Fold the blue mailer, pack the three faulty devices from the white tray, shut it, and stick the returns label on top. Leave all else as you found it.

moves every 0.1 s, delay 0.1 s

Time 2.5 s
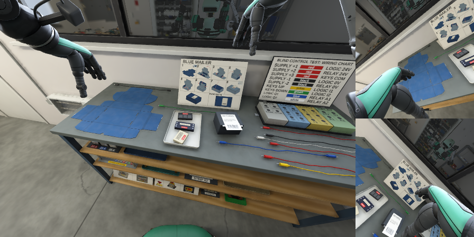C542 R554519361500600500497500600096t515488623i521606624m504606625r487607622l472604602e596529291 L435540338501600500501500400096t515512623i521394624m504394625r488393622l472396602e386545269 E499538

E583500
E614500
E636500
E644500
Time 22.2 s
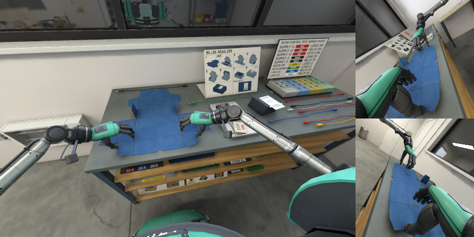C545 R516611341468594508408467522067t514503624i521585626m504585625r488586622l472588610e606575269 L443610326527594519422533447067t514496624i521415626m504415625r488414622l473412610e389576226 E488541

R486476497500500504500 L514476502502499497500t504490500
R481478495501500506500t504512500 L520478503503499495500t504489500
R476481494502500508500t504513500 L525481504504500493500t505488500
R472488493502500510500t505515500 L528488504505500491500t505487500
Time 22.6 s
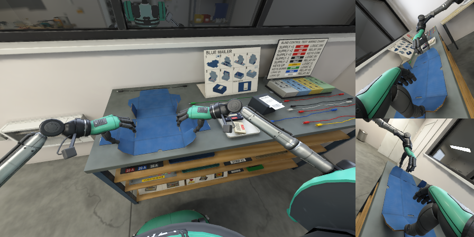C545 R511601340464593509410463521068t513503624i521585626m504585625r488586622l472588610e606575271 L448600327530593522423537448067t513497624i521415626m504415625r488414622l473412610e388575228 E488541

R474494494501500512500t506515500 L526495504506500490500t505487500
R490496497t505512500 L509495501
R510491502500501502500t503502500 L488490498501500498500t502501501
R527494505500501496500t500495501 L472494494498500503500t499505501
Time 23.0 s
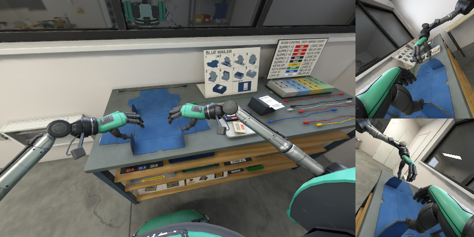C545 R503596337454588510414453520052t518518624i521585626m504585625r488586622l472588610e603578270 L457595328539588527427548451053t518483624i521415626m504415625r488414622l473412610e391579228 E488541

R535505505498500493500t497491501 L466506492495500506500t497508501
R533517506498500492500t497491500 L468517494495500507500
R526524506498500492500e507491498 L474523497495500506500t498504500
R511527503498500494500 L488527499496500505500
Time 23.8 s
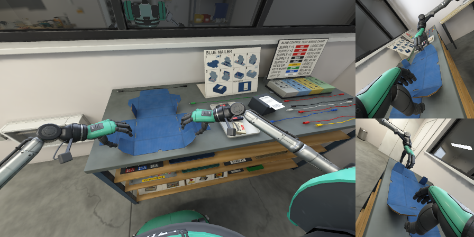C545 R516607340467594508409466522062t515508624i521585626m504585625r488586622l472588610e608574269 L443607325529594519423535447061t515491625i521415626m504415625r488414622l473412610e388576225 E488541

R475487494501500506500 L526487504504500495500
R473489493502500509500 L527489504505500493500
R472494493503500512500 L528494504507500490500
R472502493504500513500 L529501503508500488500
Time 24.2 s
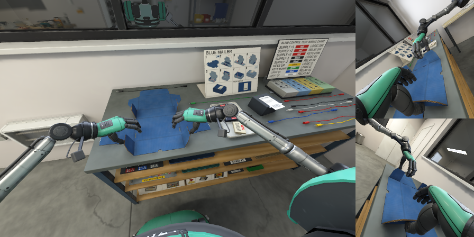C545 R505603338459591510412458521062t515508624i521585626m504585625r488586622l472588610e604578270 L454602327535591524425542449062t515492625i521415626m504415625r488414622l473412610e391579227 E488541

R475509493504500514500t501501500 L526508502508500488500
R480514494503500513500 L521514502507500489500
R485516496502500511500 L516516501506499491500
R492511498502500507500 L509511500504499495500t501499500
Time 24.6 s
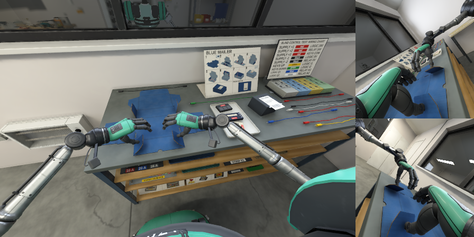C545 R494605335442581514422441519063t515508624i521585626m504585625r488586622l472588610e598586265 L465604329549581533433559455063t514492624i521415626m504415625r488414622l473412610e399587225 E488541

R497504499 L503505500502500498500
Rt501501500 Lt501499500
hold
R501498500499500499500 L499498500
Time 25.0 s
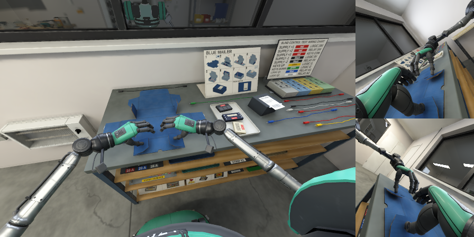C545 R492608335438577515425436518062t515508624i521585626m504585625r488586622l472588610e595589262 L468607329553577537437564457062t515492624i521415626m504415625r488414622l473412610e403590223 E488541

R508489502499500497500 L492489499498500503500
R517480504499500494500 L482480498496500505500t501500500
R529478507498500492500t500500501 L470478496495500507500e473477501
R537483509497500491500 L461482496495500508500e473475499
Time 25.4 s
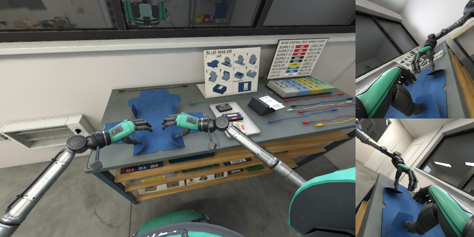C545 R496604335441580514423439519061t516509624i521585626m504585625r488586622l472588610e598586264 L464603328550580534434561455061t515491624i521415626m504415625r488414622l473412610e399587224 E488541

R542489515497500490500t499499500 L456489499494500508500t500501500
R542493521498500490500 L454493505494500508500
R539497529498500492500 L453498512495500507500t499500500
R536500534498500493500e500488517 L454500519496500506500
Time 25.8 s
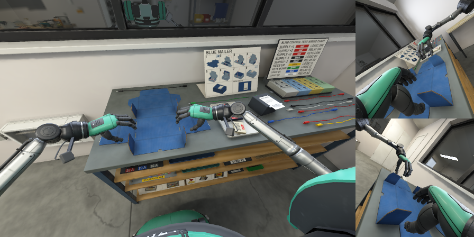C545 R512599341453587512415451521062t515508625i521585626m504585625r488586622l472588610e606577267 L446598328540587528428549451062t516492624i521415626m504415625r488414622l473412610e390578224 E488541

R533504536498500493500 L456504522496500505500
R533508536499500494500 L457508522496500505500
R531513535499500495500 L458513521497500505500
R530516534499500495500 L460516520497500505500
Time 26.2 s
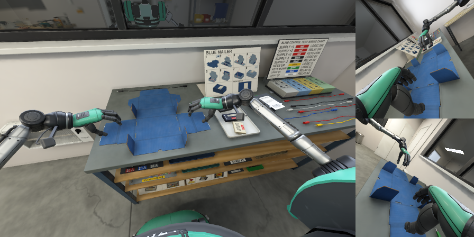C545 R527601356461592509411460521062t515508624i521585626m504585625r488586622l472588610e605574274 L427600336534591523425541448062t515491624i521415626m504415625r488414622l473412610e389575233 E488541

R526516531499500496500 L464517519498500504500
R522514526499500497500 L470514516498500503500
R513508515500500498500 L482509509
R505502505
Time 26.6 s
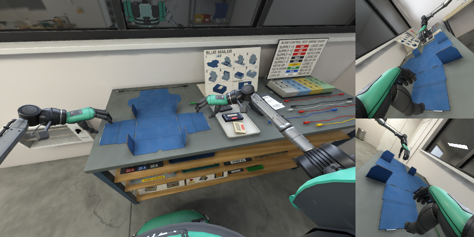C545 R538607368466594507409465522062t515508624i521585626m504585625r488586622l472588610e598573282 L412606344529594519422535447062t515491624i521415626m504415625r488414622l473412610e391573243 E488541

hold
hold
R498509501 L500509501500499501500
R496519503 L500519503
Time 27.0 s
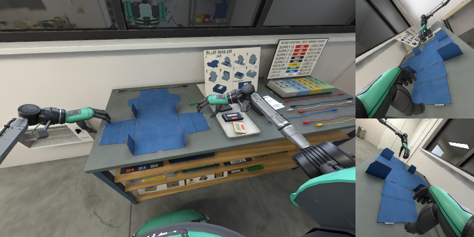C545 R540608370467594508409466522062t515508624i521585626m504585625r488586622l472588610e598573284 L410607345529594519422534447062t515491624i521415626m504415625r488414622l473412610e392573244 E488541

R496520502 L500521503500499501500
R498514500 L500514501
R500507499 L500507499
hold
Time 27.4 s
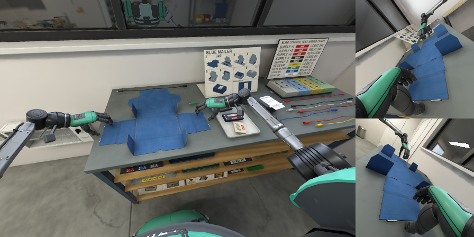C545 R538615370467594508409466522062t515508624i521585626m504585625r488586622l472588610e595575284 L410614346527594520423534446061t515491624i521415626m504415625r488414622l473412610e393575244 E488541

Lt501501500
Rt501499500 Lt502502500
R499502500t502499500 L501502501
R497501499500501500500 L504500500t502503500
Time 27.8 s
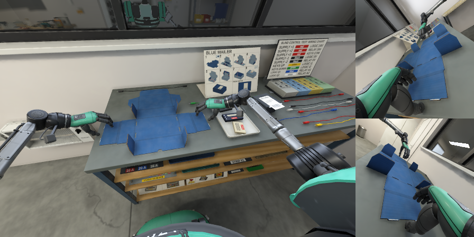C545 R539615371467594508408466522061t514509624i521585626m504585625r488586622l472588610e595575284 L410614346527594520423533446060t514490624i521415626m504415625r488414622l473412610e393575245 E488541

R494500498 L508499500
R491500497500500500500t502499500 L510499500
R490500498 L510499501
R491500498 L509499502
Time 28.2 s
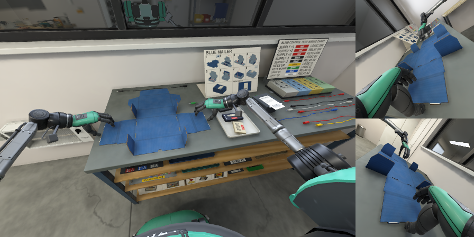C545 R537615370468594508408467522062t515508624i521585626m504585625r488586622l472588610e595575283 L413614346527594519422533446063t516493624i521415626m504415625r488414622l473412610e393576244 E488541

R492500499 L507499502t499499500
R494500499 L505500501
R497500499t501503501 L503500501
R498497499 L501496501t501496501
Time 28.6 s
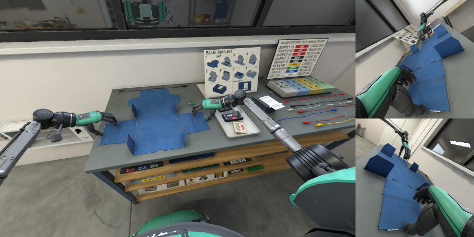C545 R534615370468594508408467522066t514504624i521585626m504585625r488586622l472588610e595576284 L415614346527594520423533446065t514495624i521415626m504415625r488414622l473412610e394576244 E488541

R498493500t502506501 L501492500t501495501
R498488500 L502488500t502494501
R497484499t503507500 L503486500t502493500
R495482499t503508500 L505483501t503492500e495494500
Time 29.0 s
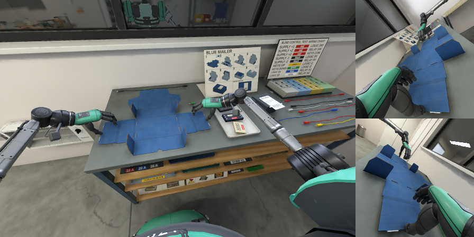C545 R533613369468594508408467522066t514504625i521585626m504585625r488586622l472588610e595575283 L416611346527594519422533446066t513496625i521415626m504415625r488414622l473412610e393575244 E488541

R493481499t503509500 L507481502t503490500
R490480498t504511500e504493503 L510480503t504489500
R487480497t504512500 L513480503t504488500
R483481497t505513500 L517481503t505487500
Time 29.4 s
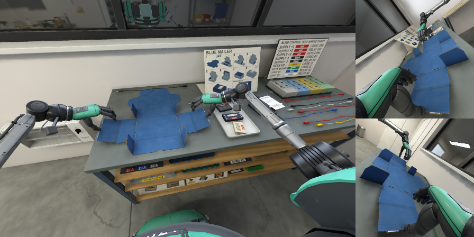C545 R531605369468594508408467522067t513503624i521585626m504585625r488586622l472588610e597573284 L418604347526594519422533446067t513497624i521415626m504415625r488414622l473412610e392573245 E488541

R482485497t505514500 L518484503t505486500
R486490498t505514500 L513491503t505486500
R496495500t501503500 L503496502t501498500
R508491501t498494500 L492492499t498506500
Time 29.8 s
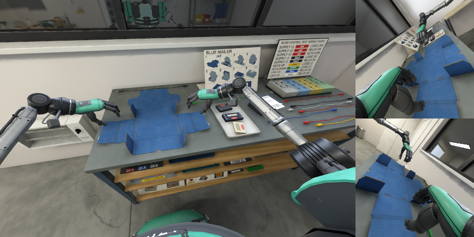C545 R525599368468594508408467522055t518515624i521585626m504585625r488586622l472588610e596572286 L424597348527594519422533446055t517484624i521415626m504415625r488414622l473412610e392572246 E488541

R518488502t497492500 L483487496t498508500
R526497503 L475497493
R529512504 L471512492
R528520503 L472521493t499501500
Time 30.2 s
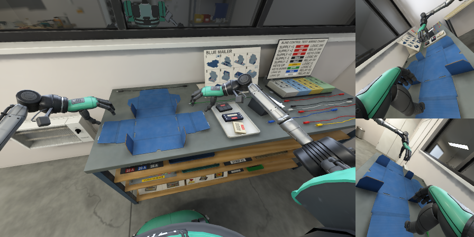C545 R531596369467594509409466522061t515509624i521585626m504585625r488586622l472588610e598570285 L418595346527594520422533446061t516491624i521415626m504415625r488414622l473412610e390571245 E488541

R524519503 L476520494
R515513502 L486513496
L495504498
hold
